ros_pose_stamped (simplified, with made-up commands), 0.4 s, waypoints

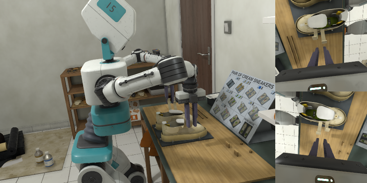R 414 -180 142, 0 0 -100, 100 4 0, 21. L 408 197 130, 0 0 -100, -100 -3 0, 21. Base. Camera 83 -1161 635, 9 95 -29, 99 -12 -10
right_pose: {position: {x: 0.4143, y: -0.1797, z: 0.1425}, orientation: {x: -0.693, y: -0.721, z: 0.003, w: 0.000}}
right_gripper: {position: 0.0207}
left_pose: {position: {x: 0.4078, y: 0.1974, z: 0.1303}, orientation: {x: -0.717, y: 0.697, z: -0.001, w: 0.000}}
left_gripper: {position: 0.0211}
base: {forward: 0.0000, left: 0.0000, turn_left: 0.000}

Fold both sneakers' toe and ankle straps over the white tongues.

right_pose: {position: {x: 0.4140, y: -0.1820, z: 0.1305}, orientation: {x: -0.701, y: -0.713, z: 0.002, w: 0.002}}
left_pose: {position: {x: 0.4077, y: 0.1974, z: 0.1303}, orientation: {x: -0.717, y: 0.697, z: -0.001, w: 0.000}}
base: {forward: -0.0001, left: 0.0000, turn_left: 0.000}
